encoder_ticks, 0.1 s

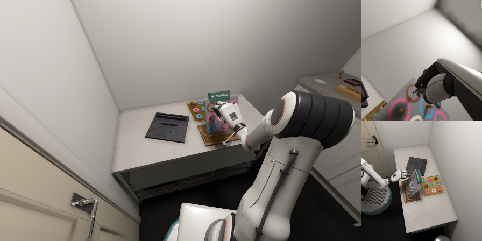R joints 17 27 126 -19 -95 35, 704 31 251, 82 32 -47, 33 41 85, 0, tips 21 57 176, 34 77 178, 9 71 177, -15 59 85, -31 58 77. Torso joints 529. Base. Head 8 45. Camera 23 167 799, 71 10 -70, 13 -99 0
2245,2356,3482,1828,966,2450,0,21,57,176,34,77,178,9,71,177,-15,59,85,-31,58,77,529,0,0,2048,2136,2555

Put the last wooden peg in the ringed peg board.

2247,2382,3467,1841,924,2465,0,22,60,175,33,73,177,9,71,177,-14,59,85,-30,57,77,529,0,0,2048,2136,2555
